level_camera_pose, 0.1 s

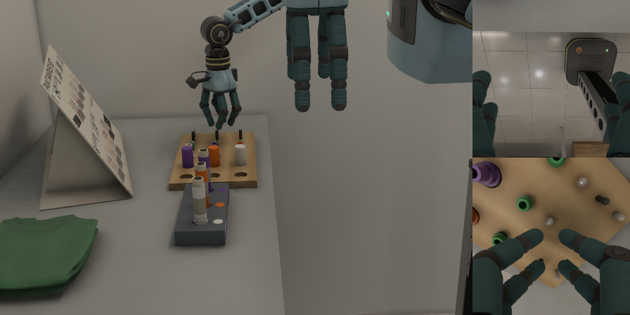R -58 485 1489, 0 100 0, -62 0 78, 13, tips 19 -15 131, 19 15 131, -19 15 131, -19 -14 131. L 80 183 686, 0 100 0, 2 0 100, 112, tips 19 66 131, 19 -66 131, -19 -66 131, -19 66 131. Base. Camera 560, -2 37 93, 100 4 0
R485621622500600500438500578013t500500500i500500500m500500500r500500500 L520546422500600500502500600112t500500500i500500500m500500500r500500500 B500500500

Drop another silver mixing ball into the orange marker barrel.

R486627622501600500438500578014t500499500
